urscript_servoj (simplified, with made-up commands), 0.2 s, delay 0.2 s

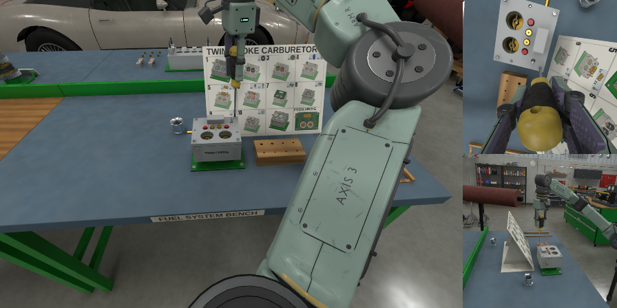R joints 28 124 -80 67 119 -110 107, 750 119 1120, 0 0 -100, 86 51 0, 30. Torso joints 601. Base. Head 13 45. Camera 235 18 1334, 69 15 -70, 22 -98 0
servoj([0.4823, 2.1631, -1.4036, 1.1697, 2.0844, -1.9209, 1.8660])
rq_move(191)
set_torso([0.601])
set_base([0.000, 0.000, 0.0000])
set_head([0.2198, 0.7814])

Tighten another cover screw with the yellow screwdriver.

servoj([0.4828, 2.1683, -1.4105, 1.1738, 2.0966, -1.9198, 2.6928])
rq_move(208)
